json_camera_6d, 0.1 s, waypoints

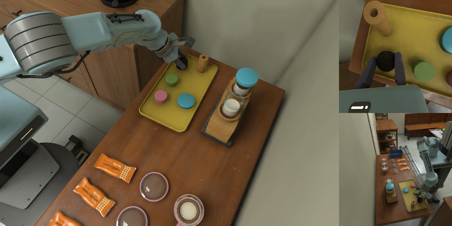R 45 -171 811, 62 43 66, -5 86 -51, 40. Camera 661, 3 -50 -87
{"arm": {"position": [0.045, -0.171, 0.811], "rotation": [0.786, -0.285, -0.548, -0.048, 0.856, -0.515], "gripper": 0.040}}

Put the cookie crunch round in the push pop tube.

{"arm": {"position": [0.065, -0.149, 0.739], "rotation": [0.785, -0.282, -0.552, -0.056, 0.854, -0.517], "gripper": 0.035}}
